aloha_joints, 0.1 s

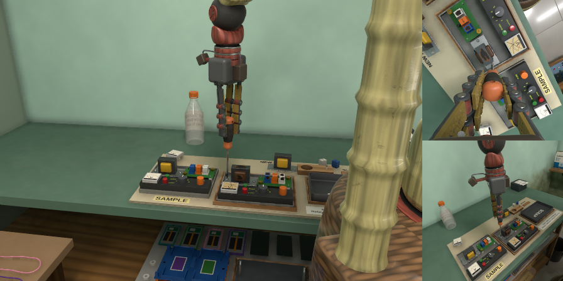R joints -17 20 34 88 0 39 158, 581 169 1057, 0 0 -100, -64 77 0, 25. Torso joints 391. Base. Camera -277 392 1375, 91 -19 -37, -21 -98 -1
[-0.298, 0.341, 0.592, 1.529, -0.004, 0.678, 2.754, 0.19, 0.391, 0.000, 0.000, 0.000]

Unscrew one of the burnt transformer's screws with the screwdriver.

[-0.299, 0.352, 0.598, 1.524, -0.006, 0.665, 2.811, 0.12, 0.391, 0.000, 0.000, 0.000]
